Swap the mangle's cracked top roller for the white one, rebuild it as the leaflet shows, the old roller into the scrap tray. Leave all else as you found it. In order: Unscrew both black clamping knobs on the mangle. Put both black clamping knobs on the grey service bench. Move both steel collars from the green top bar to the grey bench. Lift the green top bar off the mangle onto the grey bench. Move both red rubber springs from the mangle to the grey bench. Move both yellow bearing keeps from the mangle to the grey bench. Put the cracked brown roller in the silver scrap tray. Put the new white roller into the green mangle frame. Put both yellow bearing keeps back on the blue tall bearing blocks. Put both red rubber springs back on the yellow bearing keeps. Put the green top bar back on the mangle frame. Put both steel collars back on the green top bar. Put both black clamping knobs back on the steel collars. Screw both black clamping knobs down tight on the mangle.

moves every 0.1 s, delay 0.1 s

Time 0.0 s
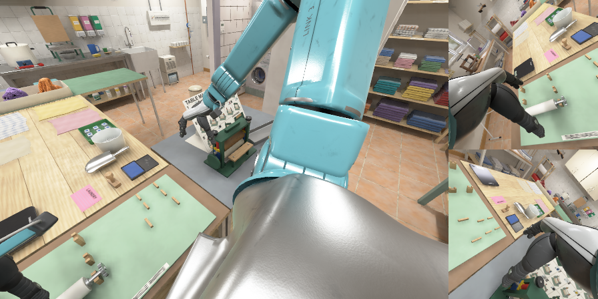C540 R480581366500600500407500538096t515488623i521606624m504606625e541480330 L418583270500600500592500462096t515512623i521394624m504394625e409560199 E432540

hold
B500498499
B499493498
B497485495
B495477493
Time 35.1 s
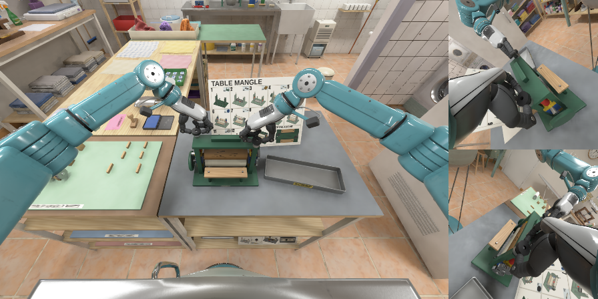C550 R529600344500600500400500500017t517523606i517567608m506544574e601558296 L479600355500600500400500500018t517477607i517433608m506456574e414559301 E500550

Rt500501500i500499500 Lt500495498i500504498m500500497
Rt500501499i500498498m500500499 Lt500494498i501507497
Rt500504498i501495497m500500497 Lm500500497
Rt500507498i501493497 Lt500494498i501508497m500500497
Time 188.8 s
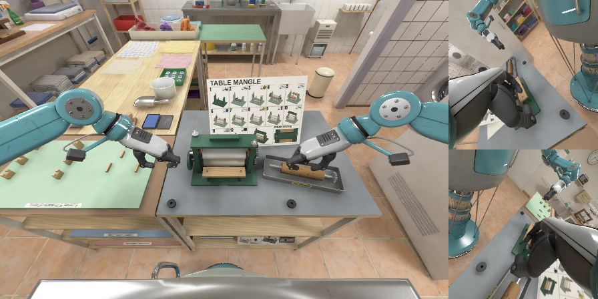C550 R560602315500600501400500500019t517523607i517571608m506544574e631544266 L458602316500600500400500500019t517477606i517429607m506457574e380558273 E500550

R508552493 L495553491
R507552493 L495553491500500501500
R506551494500500500500e496514503 L496551492
R505549495e494515506 L497549494
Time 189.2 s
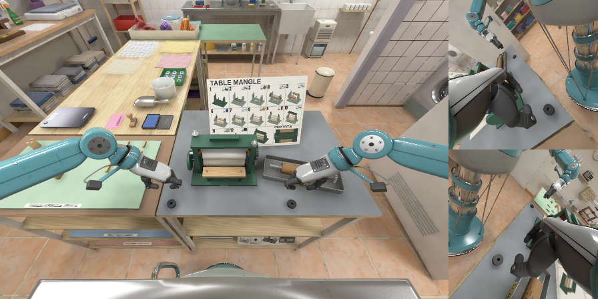C550 R563625312500600500400500500019t517523607i517571608m506544574e630550266 L456624313500600500400500500019t517477606i517429607m506457574e381565268 E500550

R503542497e494514506 L498542496
R502532498 L499532497
R501521500 L500520499500500500500
R500513500 L500512500
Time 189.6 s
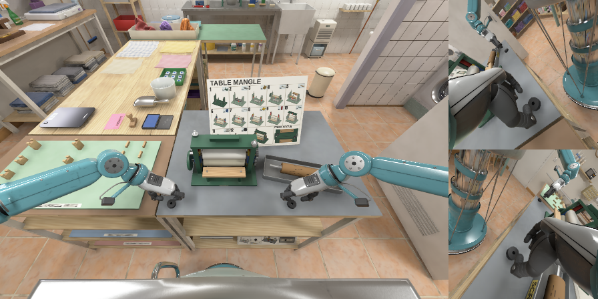C550 R564639311500600500400500500019t517523607i517571608m506544574e628556268 L455639311500600500400500500019t517477606i517429607m506457574e383571267 E500550

R500506500 L500507500
R500502500
hold
hold
hold
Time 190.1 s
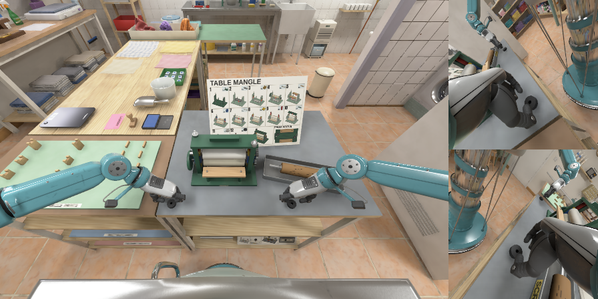C550 R564641311500600500400500500019t517523607i517571608m506544574e628556268 L455640311500600500400500500019t517477606i517429607m506457574e383572267 E500550

hold
R500501500 Lt499502500i499499500
R499505500t499495500i499505500 L500505500t499506500i499495500
R499509501t499494500 L500510501
R499514501 L500515500
R499516500 L501516500
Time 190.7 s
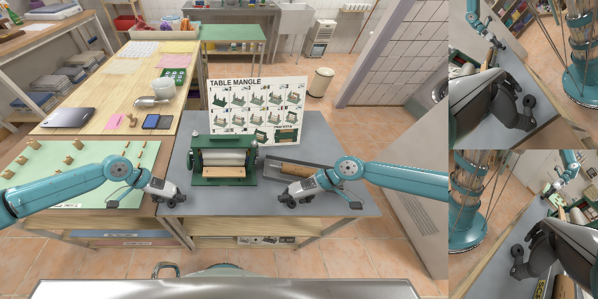C550 R563644311500600500400500500027t516518607i516576608m506544574e627558269 L455644312500600500400500500027t516482606i516424607m506457574e384573267 E500550

R499513500 L501513500
R500508500 L500508500
L500504500
hold
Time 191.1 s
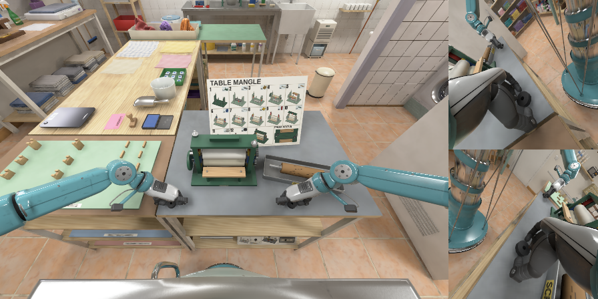C550 R563648311500600500400500500028t516517607i516576608m506544574e625560270 L455648312500600500400500500027t516483606i516424607m506457574e385575267 E500550

L500500500
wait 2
Rt501505500i501495500 Lt500495500i500505500
hold
Ri501495500
Rt500503500i500494500 Lt501498500i501505500
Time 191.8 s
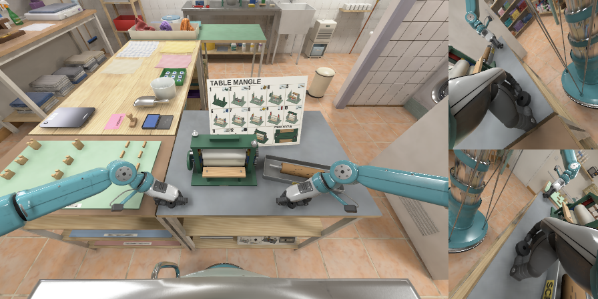C550 R563648311500600500400500500022t517521607i517572608m506544574e625560270 L455648312500600500400500500021t516479606i517428607m506457574e385575267 E500550

Ri500495500 Lt501499500i501505500
Ri501494500 Lt501499500
Rt500496500i501494500 Lt500497500i500505500
Rt500500499i500498499 Lt500501500i499500500
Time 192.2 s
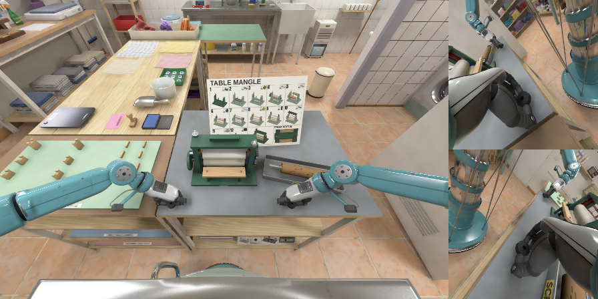C550 R563648311500600500400500500017t517523607i517566608m506544574e625560270 L455648312500600500400500500018t517477606i518433607m506457574e385575267 E500550

Rt500504499i500498498m500500498 Lt500498499i500502499m500500499
Rt501509498i501497497m500500497 Lt500495498i501504498m500500497
Ri501495497m500500497 Lt500493498i501506497
Rt501507498i501492497m500500497 Lm500500497
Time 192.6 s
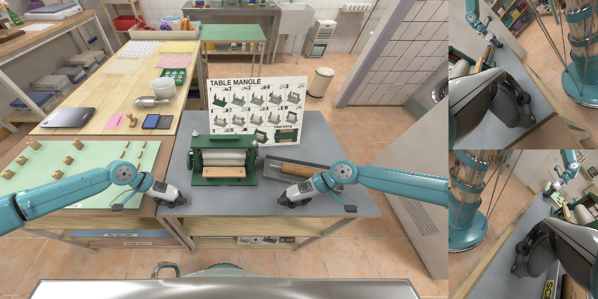C550 R563648311500600500400500500015t517525606i518565607m506544572e625560270 L455648312500600500400500500016t517475606i517433607m506457572e385575267 E500550

Rm500500497 Lt500494499i501508498m500500497
Rm500500497 Lm500500497
R500497500m500500497 L500497500t500494498m500500497
R500491500 L500491500m500500497
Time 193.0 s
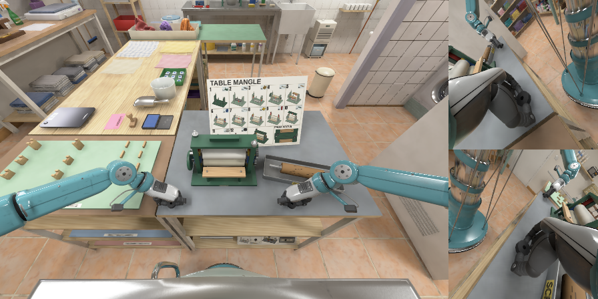C550 R563648311500600500400500500014t518526607i517566608m506544569e626560270 L455648312500600500400500500015t517475607i517434608m506457569e385575267 E500550

R500484500m500500497 L500484500e494490501
R500477500 L500477500m500500497
R499470501m500500497 L501470503
R496462505e505482499 L503462506
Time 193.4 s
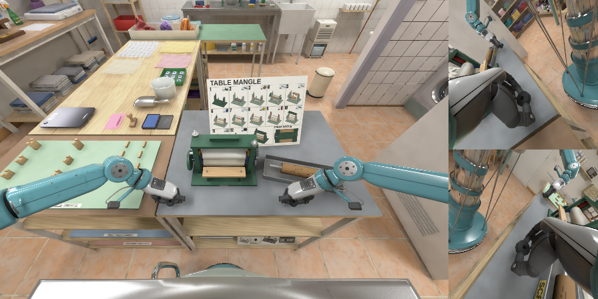C550 R563640311500600500400500500014t518526607i517566608m506544565e628556268 L455640312500600500400500500014t517474607i517434608m506456565e383570267 E500550

R492457507 L504456509m500499498
R490453509m500501498 L506453512
R489451510 L507451514
R488449511 L508450514
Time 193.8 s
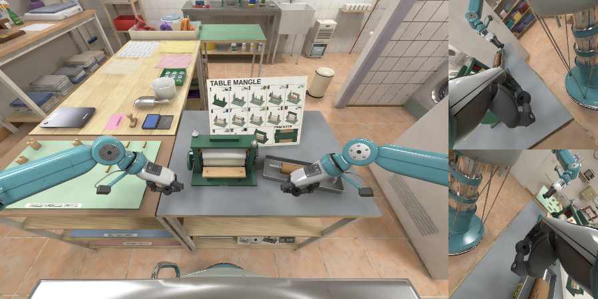C550 R560621314500600500400500500014t518526607i517566608m506544563e629549269 L457621316500600500400500500015t517474607i517434608m506456563e382564272 E500550

R488449512 L508450514
R488450511e496483511 L507450515
R484455515 L510454520e510485522
R477463522 L514463528e518487528
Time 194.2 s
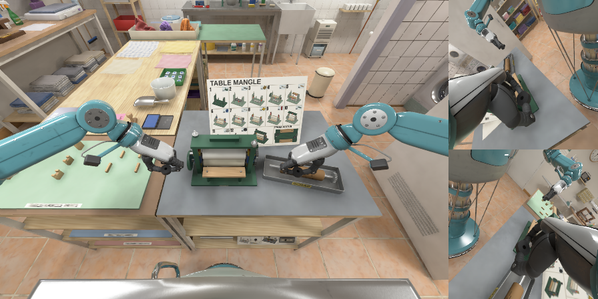C550 R555600319500600500400500500014t518526607i517566608m506545562e627542273 L460600322500600500400500500015t517474607i517434608m506456563e385558279 E500550

R469477529 L519477537
R464492533 L522492543
R463502534 L524502545
R464505533 L523506544
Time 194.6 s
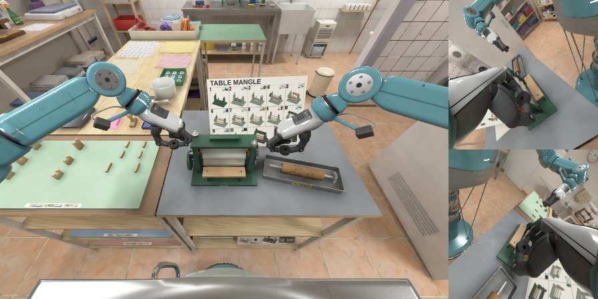C550 R541592331500600499400500500014t518526607i517566608m506545562e615541288 L469592338500600499400500501015t517474607i517434608m506455563e399557293 E500550

R469505528 L520505537
R476504521501500501500e475501519 L515504528
R484504514 L509503519
R491502509 L505502512
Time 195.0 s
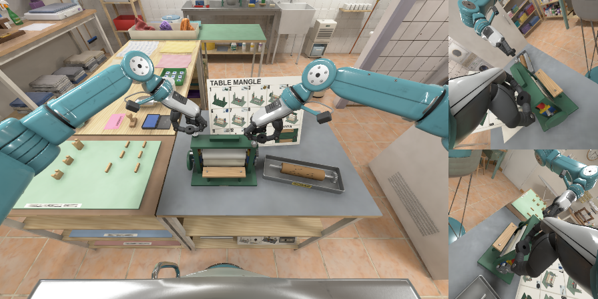C550 R529594342500600499400500500014t518526607i517566608m506545562e604542297 L476594352500600499400500501015t517474607i517434608m506455563e412556301 E500550

R495501505 L503501506
hold
hold
Rt499506497 L500500500
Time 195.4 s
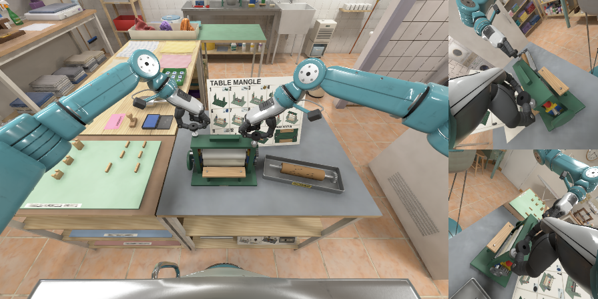C550 R527594344500600500400500500014t518526607i517566608m506545562e603543298 L477594355500600500400500500015t517474607i517434608m506455563e413556301 E500550

hold
hold
R500501500 L500501501
R500503501500500499500 L501503501
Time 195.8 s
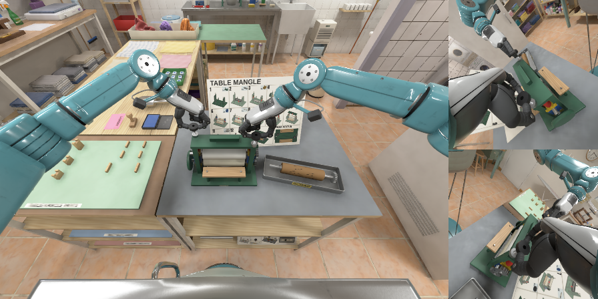C550 R527594344500600500400500500014t517526606i517566608m506545562e603543298 L477594355500600500400500500015t517474607i517434608m506455563e413556301 E500550

R500505501 L501505501500500499500
R500505500 L501505500
R500505500 L500505500
R500505500 L500505500
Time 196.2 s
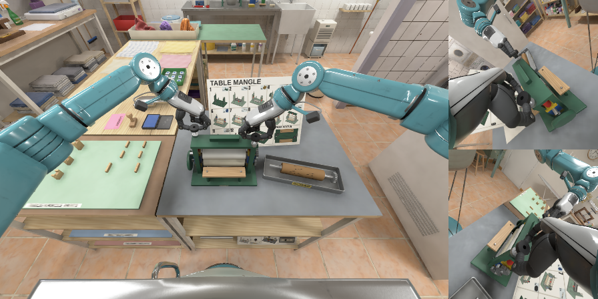C550 R527596344500600500400500500014t517526606i517566608m506545562e602543298 L478596355500600500400500500015t517474607i517434608m506455563e413557301 E500550

R500506500 L500506500
R500506500 L500506500
R500505500 L500505500
R500504500 L500505500
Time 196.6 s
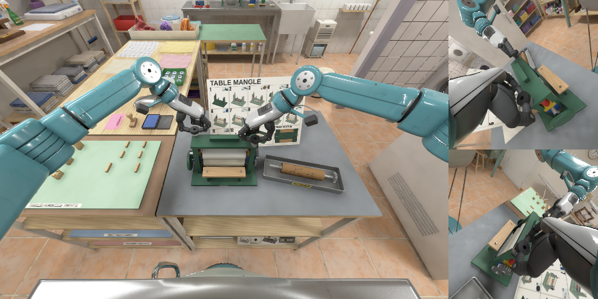C550 R527599344500600500400500500014t517526606i517566608m506545562e602545298 L478599355500600500400500500015t517474607i517434608m506455563e414558301 E500550

R500503500
R500502500
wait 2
Rt500503499i501495499 L501502500t500497499i501504498
Rt500500501i500499500 Lt500500501i500501500
Rt500499500i500501500 Lt500501500i500499500
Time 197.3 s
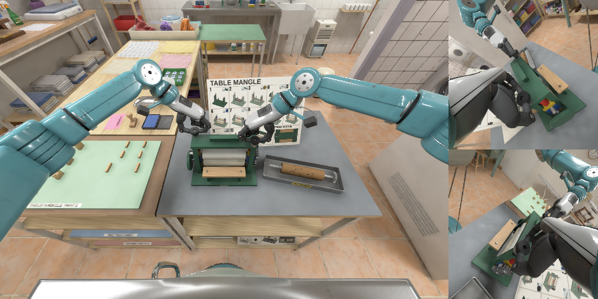C550 R528599344500600500400500500015t517525607i517567608m506545562e602545299 L478599355501600500400501500016t517475607i517433608m506455563e414559301 E500550

Rt500498500i500501500 Lt500502500i500499500
Rt500497500i500502500 Lt500503500i500498500
Rt499497500i499503500 Lt499503500i499497500
Rt498492500i499509499m500499504 L500500500t498508501i499491500m500501504
Rt499494499m500499506 Lt498507500i499493500m500500506
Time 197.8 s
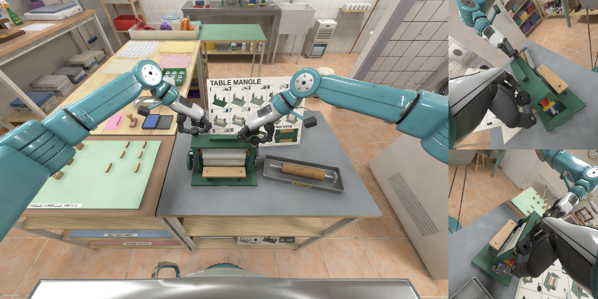C550 R527600344500600500400500500022t516521607i517571608m506544563e602545298 L478600355500600500400500500022t517479607i517429608m506456564e414559301 E500550

Rt500496499i500505499 Lt500503500m500500506
Ri500501500m500500506 Lt500500499m500500506
R500497500m500500506 L500497501m500500505
R500491500m500500505 L500491500m500500504
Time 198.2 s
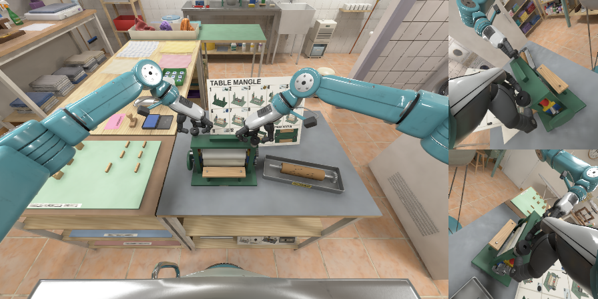C550 R527599344500600500400500500027t516518606i516576607m506543571e602545298 L478599355500600500400500500028t516483607i516424608m506456572e414559301 E500550

R500488500m500500503 L500488500
R500489500 L500489500
R500493500 L500493500
hold
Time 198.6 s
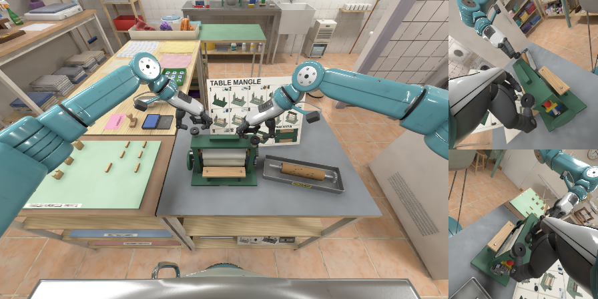C550 R527595344500600500400500500027t516518606i516576607m506543574e602543298 L478595355500600500400500500028t516483606i516424608m506456574e414557301 E500550

hold
R500500500
Lm500500501
R501500500t499497502i499503501 L499500500t500502501i500497500
R507498499t499492509i499508509 L493499499t499508508i499492508
R512497498t499489515i499510516 L488497498t499511515i499490516e490496497
R509497498t501490514 L491498498t500511515
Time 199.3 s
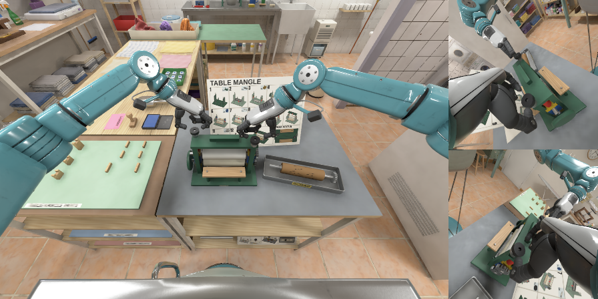C550 R529594344500600500400500500035t515513612i515582613m506543574e604543297 L476594355500600500400500500035t515487611i515419613m506456574e411556301 E500550

R504499500t500494508i500505507 Li500495508
R506502505 Lt500502503i500498502
R511503508t499499501e500497501
R515502509e502498499 L500500500
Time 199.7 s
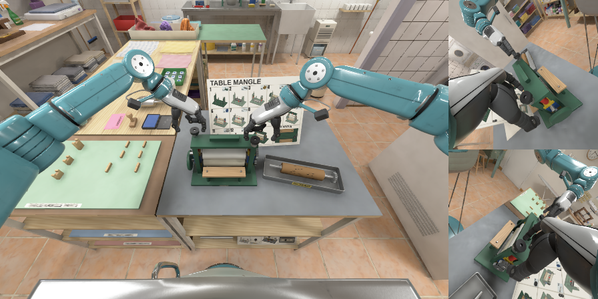C550 R533594345500600500400500500046t516505623i515589624m506543574e605543297 L474594355500600500400500500047t515495623i515411624m506456574e411556300 E500550

R518501508 L499500499t500501500
R519501504 L494501496
R518501500i501494501 L489503492
R516501493i502492501 L486501490
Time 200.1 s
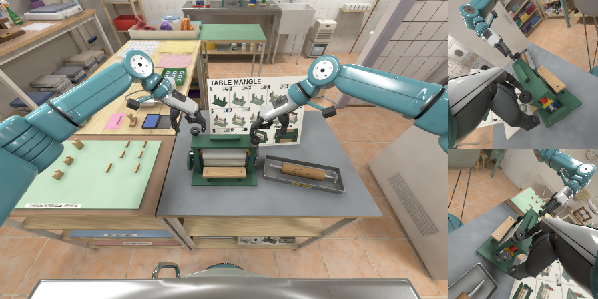C550 R539595348500600500400500501050t515504623i513595623m506543574e608543295 L473594353500600500400500500047t515496623i515411624m506456574e408556299 E500550

R511500486i503492501 L483500491
R504500483i503494501 L481500495
R497500484i502499500 L481500500i500507501
R491501487i500501500 L483501508i500509501
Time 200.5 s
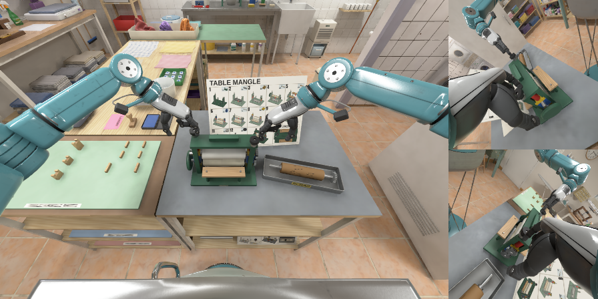C550 R543595343500600500400500500045t515504623i516586624m506543574e612543292 L466595350500600500400500501051t515496623i516405624m506456574e403557296 E500550

R488501492i499503500 L487501514i498509500
R485501498i499506500 L495500518i498506500
R484500505i498507500 L502500518t499500500i497501499
R487500511500500500500i498510499 L508500514
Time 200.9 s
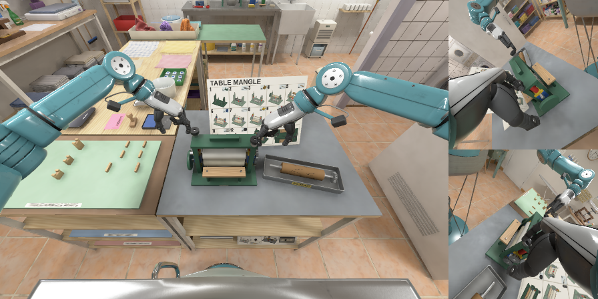C550 R538595340501600500400501500044t515504623i517582625m506543574e610543293 L462595355501600500400501501044t515496623i516417624m506456574e406556298 E500550

R491500517i496511499e487497510 L513501510i498495499
R498500521i496509499 L516501505t501500500i499493500
R506500519i496502499 L517502499t501500500i499490500
R513500513i497497500 L516501490i500488500
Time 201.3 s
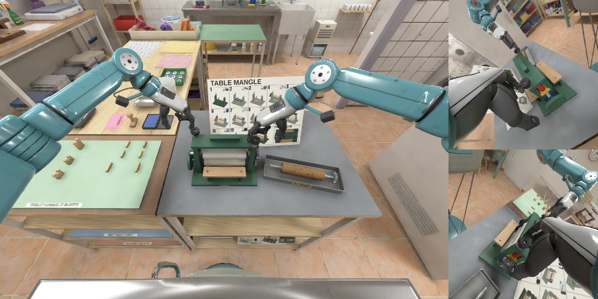C550 R536595345501600499400501499051t515504623i515596623m506543574e606543296 L467595359501600500400501500043t515496623i514419624m506456574e411556300 E500550

R515500506i499495500 L512501483i501488500
R515500498i500494501 L505501479i502491500
R514499492i501493501 L496500481i504499500
R509500487t499500500i502494501 L489500487i504503501
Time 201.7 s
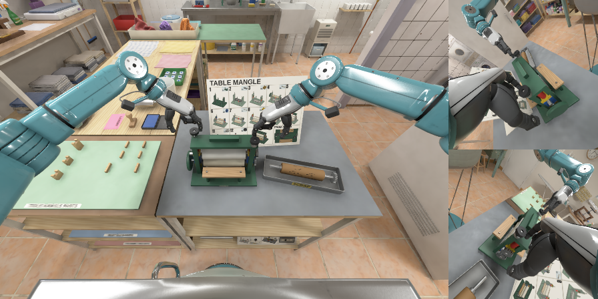C550 R541595347500600500400500500049t515504623i512594623m506543574e608543294 L470595353500600500400500500052t515496623i513402623m506456574e406557298 E500550

R504500483i503495501 L485500493i503507501e487497493
R497500483i503498500 L484500500i501509501
R491500486i503500500 L484501506t499500500i500511501
R487501492t501500500i502502500 L488501513t498500500i499511501
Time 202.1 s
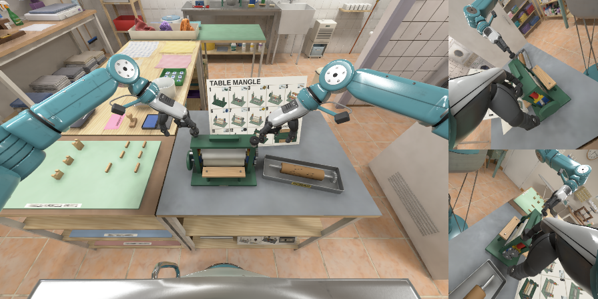C550 R542595342501600500400501500045t514504623i515585624m506543574e612543292 L465595351500600500400500501051t515496624i518404623m506456574e403557296 E500550

R485501498i501504500 L493500518i498509501
R484501505i500506500 L501500519i497504500
R487500511i499507500 L508501515i497500500
R492500516i498508500e488497510 L513501509i496497500
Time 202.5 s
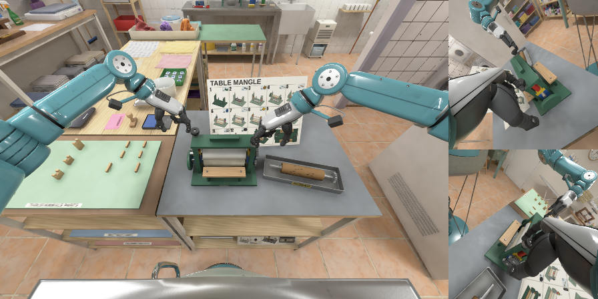C550 R536595340501600499400501499045t515504623i519585624m506543574e609544294 L463595357501600500400501501044t513496624i517418624m506456575e408555299 E500550

R498500520i495506499 L516501504t502500500i497494500
R506500519 L517502498i498491500
R512500514i496496500 L517501491i499489500
R516500506i498494500 L512501484i501487499
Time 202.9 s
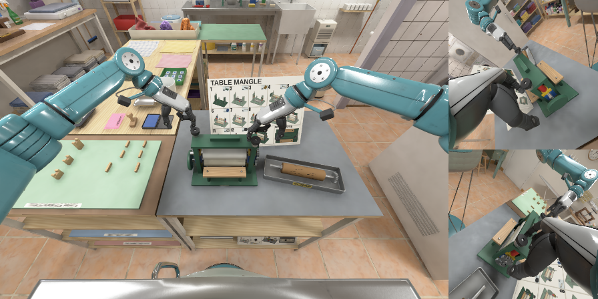C550 R536595346501600499400501499050t515504623i515596623m506543574e606543296 L468595358501600500400501499044t515496624i513419624m506456575e410555299 E500550

R517500498i499493501 L506501478i502489499
R515499491i501494501 L496500480
R510500487t499500500i502495501 L489500486i503502501
R503501485i503496500 L485501494i502505501
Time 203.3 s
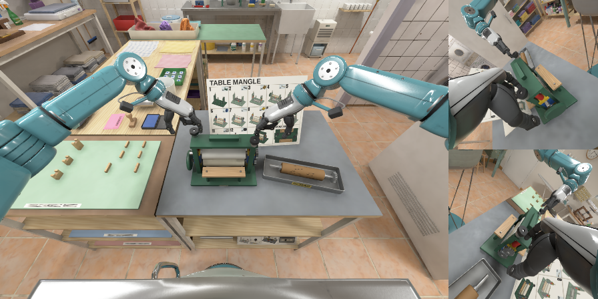C550 R542595346500600500400500501046t515505623i512589624m506543574e610543293 L469595352500600500400500500052t515496624i514402623m506456575e405557297 E500550

R497501484 L483501499i502509501
R491500487t501500500i502501500 L483501506t499500500i500511501
R487500491i501503500 L486501513i499513501
R485500498i501505500 L494500518t499500500i497511501
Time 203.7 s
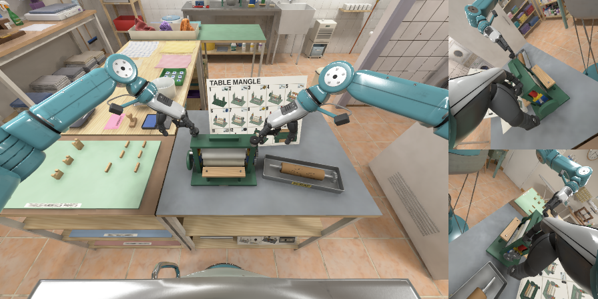C550 R541595340501600500400501500044t515504623i516583624m506543574e612543292 L463595352500600499400500501050t515496624i520407624m506456575e403557297 E500550

R485501505i500506500 L501500520t499500500i496506500e512492509
R488501512i499507500 L508501515i497501500
R492500516i498508500 L513501509i497497500
R499500520 L515501503t501500500i498495500
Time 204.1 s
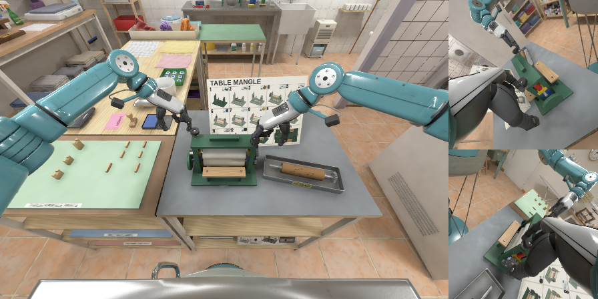C550 R535595341501600499400501499048t515504623i519591624m506543574e608544295 L464595358501600500400501501043t514496624i515420624m506456575e409555300 E500550

R506501519 L517501498i499491500
R512500513i496496500e499497501 L516501491i500489500
R516500507i496493500 L513501484i501487500
R518500500i497491500 L506501478i502487499
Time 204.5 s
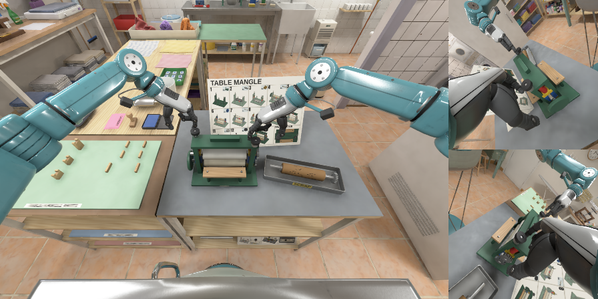C550 R537595347500600499400500499051t515504623i515597623m506543574e607543295 L469595357501600501400501498046t515496624i512415624m506456575e409556299 E500550

R517499492i500490501 L498500477
R510499486t499500500i502493501 L489500486i504502500
R504500484i502495501 L484501493i503505501
R498501485i502500500 L483501500i501507501
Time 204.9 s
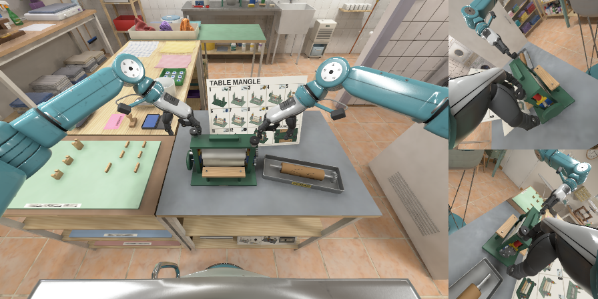C550 R543595344501600500400501500045t515505623i513585624m506543574e611543292 L468595351501600500400501500052t515496624i516401623m506456575e403557296 E500550

R492501487i502502500 L484500506i500510501
R488500492t501500500i501503500 L488501513t499500500i499512501
R485500498i501505500 L492501518t500500499i497512501
R485501506i500505500 L500501520i495508501
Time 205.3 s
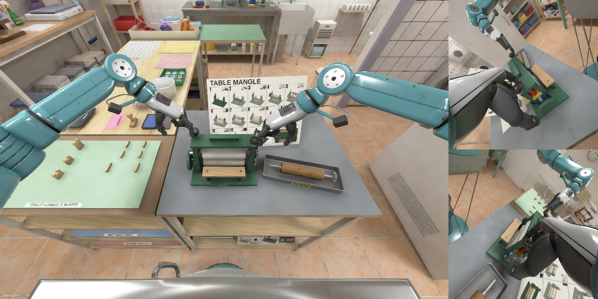C550 R540595340501600500400501500044t515504623i516584624m506543574e611543293 L463595353501600499400501502047t515496624i521412624m506456575e405556298 E500550

R487501512i499508499 L508500516i496501500
R492501516i498508499 L513501509t499500501i496498500
R499500520i497506499e489498508 L516501505t500500501i497494500
R507500519i497500500e494498504 L517501498i497491500
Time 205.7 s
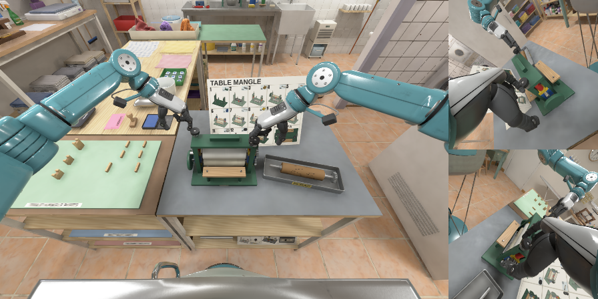C550 R535596343501600499400501499049t515505623i518594624m506543574e607544296 L465595359501600500400501500043t514496623i515421624m506456575e410555300 E500550

R512500514i496496500e498497502 L516501491t501500500i499488500
R516500507i497493501e504500497 L511502484i500487499
R518500500i498491501e509501493 L506501479i501490499
R517500492t499500500i500491501e512500491 L501500484i503498500
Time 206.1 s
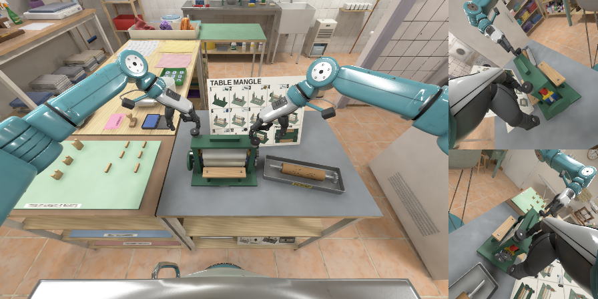C550 R539596347500600500400500500050t515505623i512596623m506543574e607544294 L470596355501600500400501499050t515496624i512406623m506456575e408557298 E500550

R512500487i503491501 Li504503501
R504501484i503494501 Li504505501
R498501483t499500500 Li502506501
R492500487i502501500 Lt499500500i501507501
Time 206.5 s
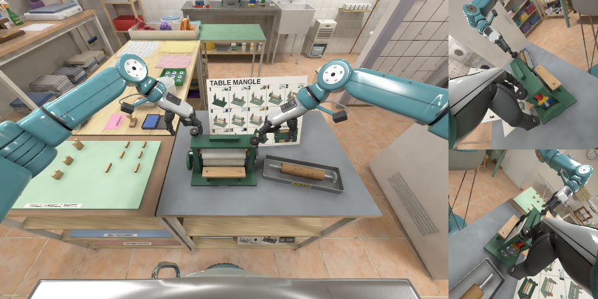C550 R543596343500600500400500500044t514505623i514584624m506543574e612543291 L470596353500600500400500500051t515496624i516405623m506456575e407557298 E500550

R488500491t501500500i501504500 Li500507501
R485500498i500505500 Li500508500
R484500504i500508500 Lt499500500i500508500
R486500511i499510499 Li500508500
